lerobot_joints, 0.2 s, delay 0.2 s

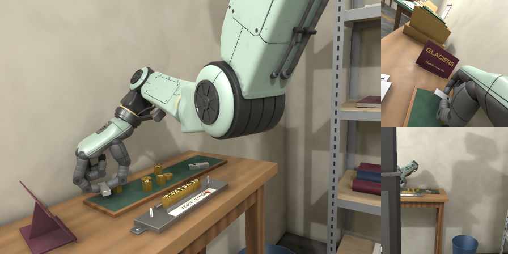R joints 40 26 72 40 -95 -83, 583 -243 29, 3 4 -100, 67 74 5, 3, tips 22 39 128, 24 70 130, 8 52 82, -13 49 73. Torso joints 694. Base. Camera 153 254 285, 38 -91 -19, -93 -37 -6
{"j1.pos": 39.8, "j2.pos": 26.3, "j3.pos": 71.8, "j4.pos": 40.1, "j5.pos": -95.0, "j6.pos": -83.2, "grip.pos": 3, "thumb_x.pos": 22.5, "thumb_y.pos": 38.7, "thumb_z.pos": 128.1, "index_x.pos": 24.5, "index_y.pos": 69.9, "index_z.pos": 130.5, "middle_x.pos": 7.8, "middle_y.pos": 51.8, "middle_z.pos": 81.6, "ring_x.pos": -13.3, "ring_y.pos": 48.6, "ring_z.pos": 72.8, "t1.pos": 694.2, "forward.pos": 0.0, "left.pos": 0.0, "turn_left.pos": 0.0}

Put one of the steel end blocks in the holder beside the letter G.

{"j1.pos": 47.0, "j2.pos": 18.0, "j3.pos": 87.8, "j4.pos": 38.8, "j5.pos": -94.0, "j6.pos": -70.0, "grip.pos": 0, "thumb_x.pos": 23.2, "thumb_y.pos": 44.8, "thumb_z.pos": 125.5, "index_x.pos": 25.7, "index_y.pos": 63.1, "index_z.pos": 127.1, "middle_x.pos": 7.8, "middle_y.pos": 52.0, "middle_z.pos": 77.2, "ring_x.pos": -13.3, "ring_y.pos": 50.2, "ring_z.pos": 68.7, "t1.pos": 694.2, "forward.pos": -0.1, "left.pos": 0.0, "turn_left.pos": 0.0}
